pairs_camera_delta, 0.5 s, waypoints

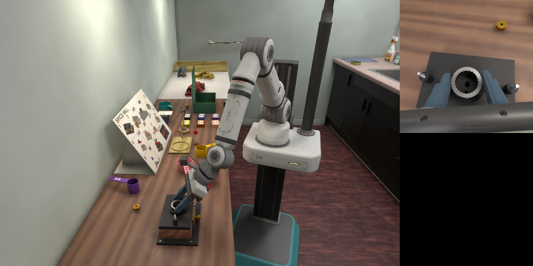R -76 241 888, -63 73 26, -15 -44 88, 47. Base. Camera 704, -2 -89 -45

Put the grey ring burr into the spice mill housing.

position x=+0 y=+1 z=+0 grip=+14 | base forward=+0 left=+0 turn_left=+0.0
